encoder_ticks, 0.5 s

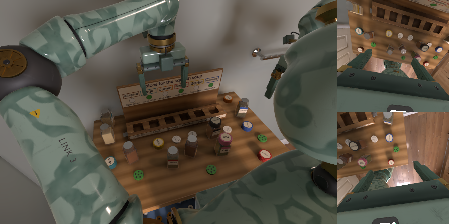R joints 133 62 -94 120 -110 130 -166, 385 -272 266, -1 0 -100, 0 -100 0, 110. L joints 138 26 -102 91 163 -117 102, 468 108 309, -1 0 -100, 0 -100 0, 110. Torso joints 274. Base. Camera 60 209 609, 70 -19 -69, -28 -96 -2
3563,2749,978,3417,794,3531,161,110,3617,2342,887,3085,3907,717,3213,110,274,0,0,2048

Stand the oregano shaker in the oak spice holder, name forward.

3568,2769,1033,3458,786,3564,175,110,3639,2363,923,3132,3909,700,3263,110,229,0,0,2048
